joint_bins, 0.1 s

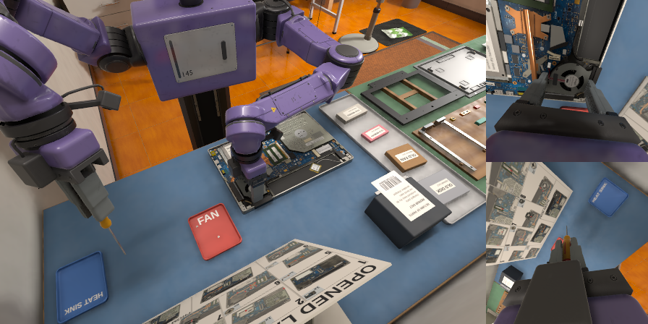R joints 148 30 36 78 -23 -86 88, 605 -261 1068, 30 0 -95, -59 -78 -19, 16. L joints 85 20 95 91 -60 -114 27, 499 11 831, 5 1 -100, 99 15 5, 71. Torso joints 630. Base. Camera 846 -97 1390, -60 16 -78, 31 95 -4

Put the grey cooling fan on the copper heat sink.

128 128 128 128 128 128 128 1 128 128 128 128 128 128 128 182 128 128 128 128
